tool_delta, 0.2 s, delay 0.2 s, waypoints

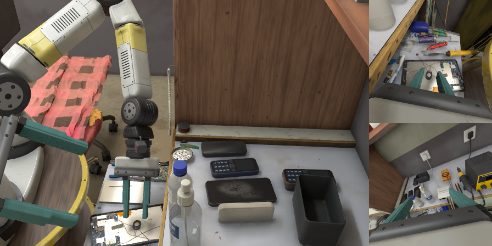R -160 405 404, 82 55 18, 5 23 -97, 110. L -124 789 671, -3 76 -64, -100 0 5, 38. Camera 834, 0 60 80, 100 0 0

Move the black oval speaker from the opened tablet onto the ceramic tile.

R500500500500500500500 L500500503500500500491
